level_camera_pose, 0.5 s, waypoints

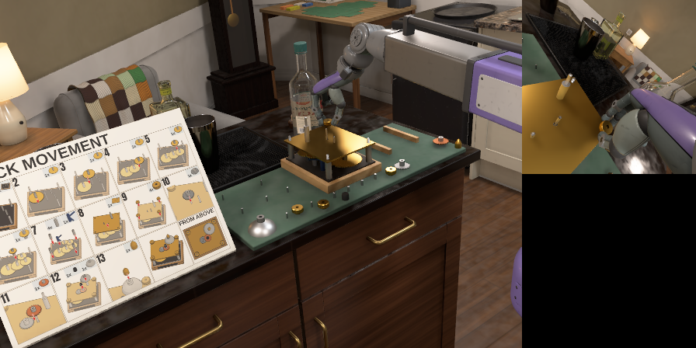R 109 497 1247, 1 100 -1, -81 1 58, 18, tips 15 31 121, 24 64 122, 6 64 123, -8 30 74, -17 31 65. Base. Camera 599, -5 45 89, 99 12 0
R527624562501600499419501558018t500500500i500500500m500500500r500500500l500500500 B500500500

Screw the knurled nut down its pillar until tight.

R527624562500600500520500598003t502516494i499493498m500491496r500498493l500499494
